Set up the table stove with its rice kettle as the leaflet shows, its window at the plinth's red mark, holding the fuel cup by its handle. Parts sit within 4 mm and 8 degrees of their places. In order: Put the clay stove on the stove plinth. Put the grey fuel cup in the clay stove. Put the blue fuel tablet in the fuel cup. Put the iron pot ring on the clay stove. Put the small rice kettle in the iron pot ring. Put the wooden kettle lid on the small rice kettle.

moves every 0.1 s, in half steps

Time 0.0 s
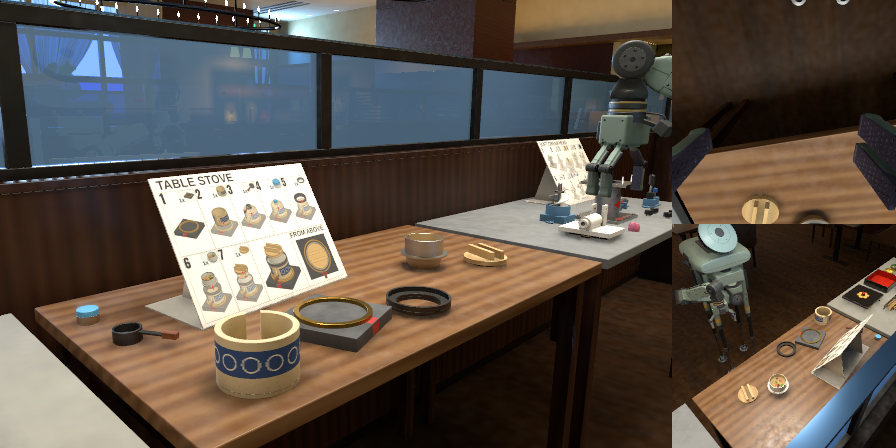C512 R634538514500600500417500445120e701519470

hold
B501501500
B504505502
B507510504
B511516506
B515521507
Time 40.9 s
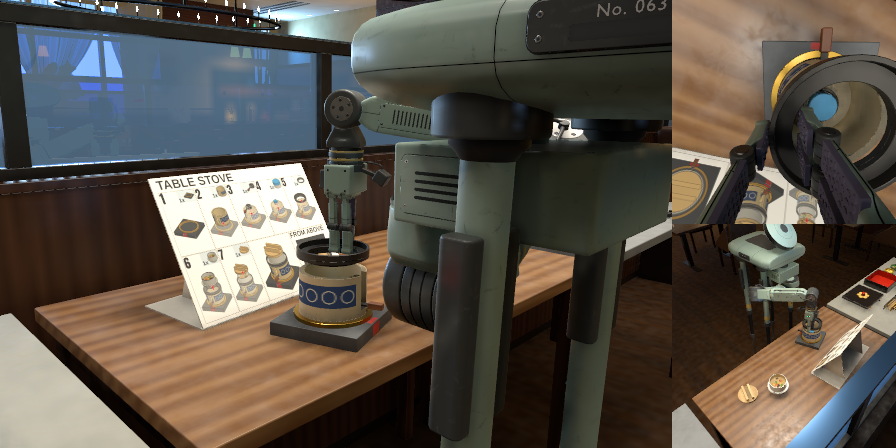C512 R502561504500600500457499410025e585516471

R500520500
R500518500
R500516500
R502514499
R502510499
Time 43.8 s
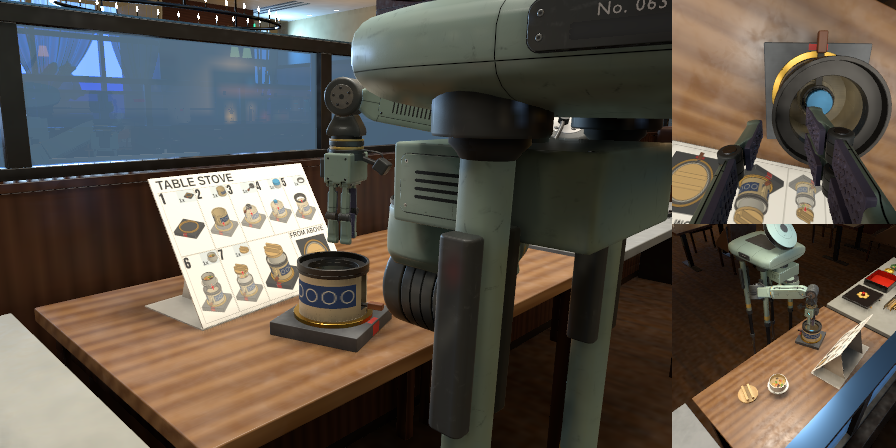C512 R503555504500600500457500410040e584514470

Re499542523
Re496548527
hold
hold
hold
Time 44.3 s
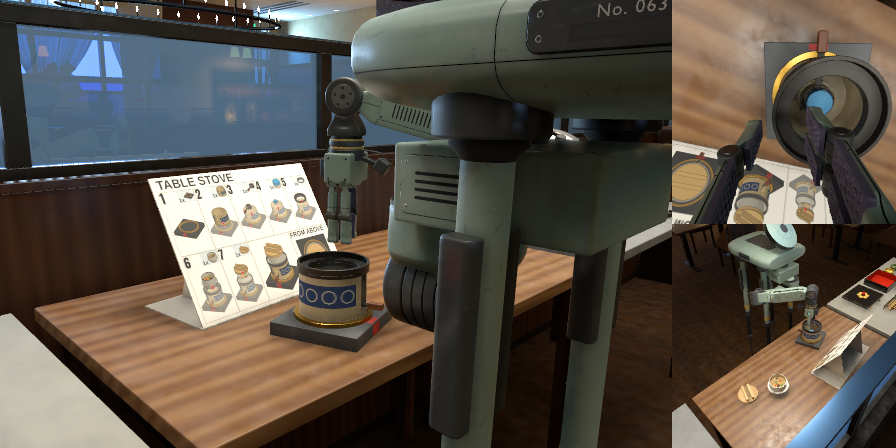C512 R503555504500600500457500410040e584521474

B501498498
B503493493
B505485485
B508477476
B511470469
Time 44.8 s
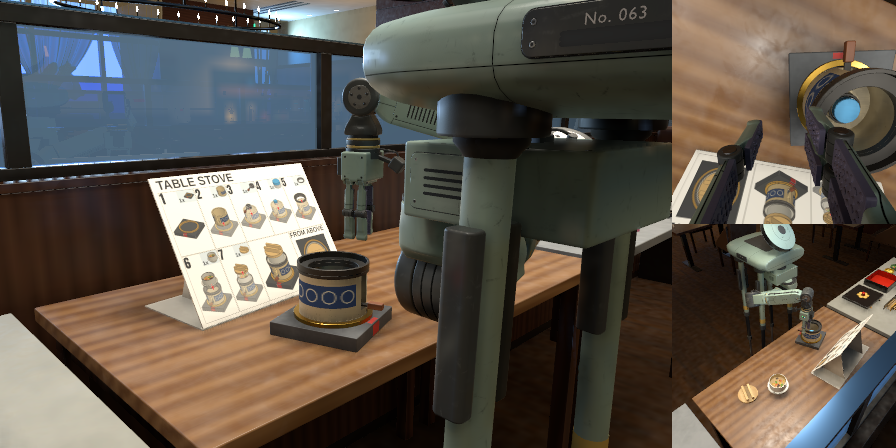C512 R513555514500600500453500412040e591521479

B513465464
B514461461
B514461461
B513461460
B512465464
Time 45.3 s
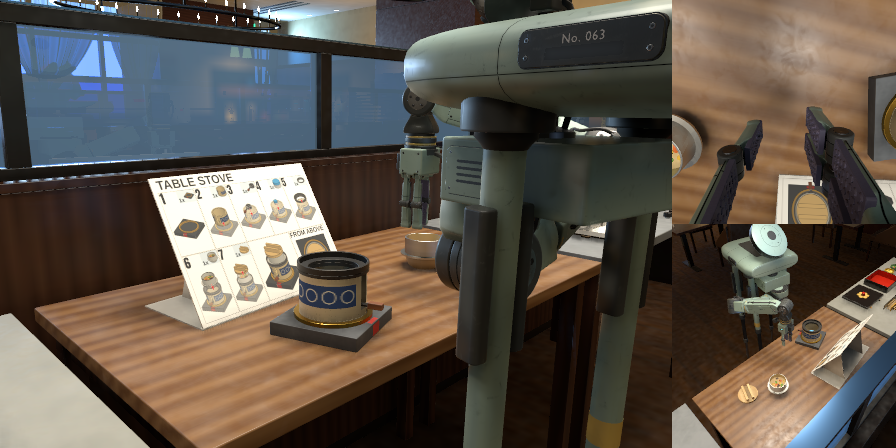C512 R545556540499600500440499420040e616521494

B511469468
B509475474
B506483482
B503492491
hold
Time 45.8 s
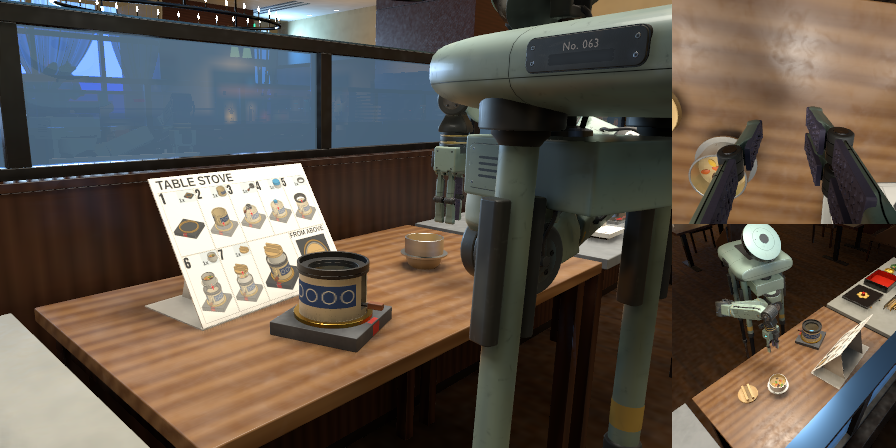C512 R562555550499600500435499424040e632521500

hold
hold
hold
R499500503500500500540
R498504513500500500540
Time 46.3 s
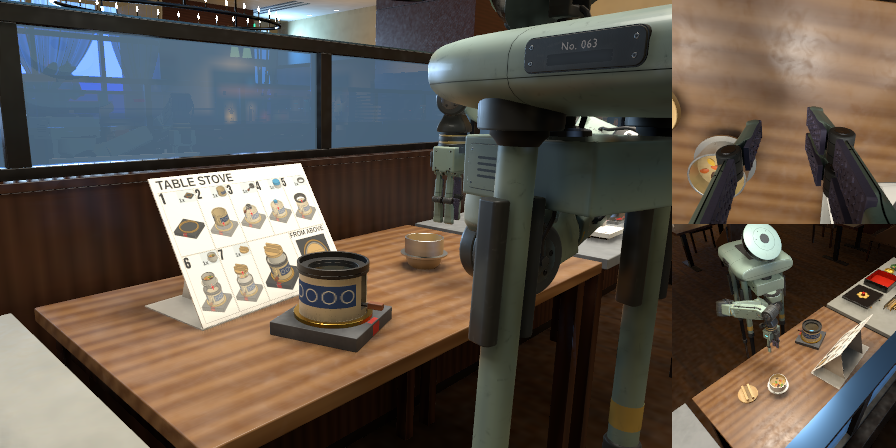C512 R561555550499600500435500424044e632521500

R496508527500502500540
R492518552500506500540
R489524576500512500540e469504539
R487530593500516500540e460506549
R486532601502520499540e455508551
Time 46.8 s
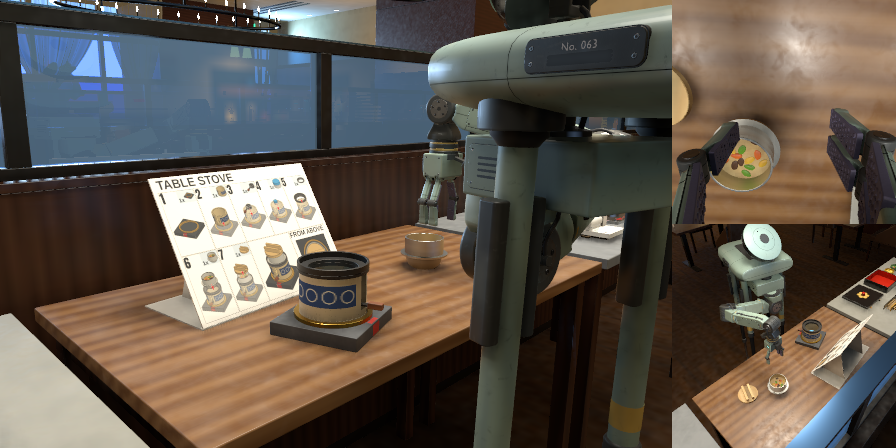C512 R559561568499600499428499431086e626522509

R483536604502522499539e448512555
R484538602502520499500e446514552
R488540588502516499500e452518546
R491540571502512499500e461522537
R494534544504508500500e479516520
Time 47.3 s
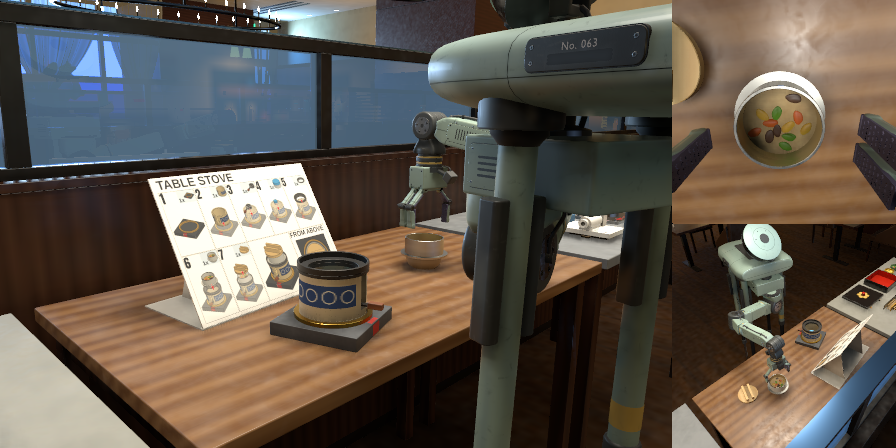C512 R555571591500600499418499442120e612527522

R497526524
R499512507
hold
R500502500500500500500
hold
hold
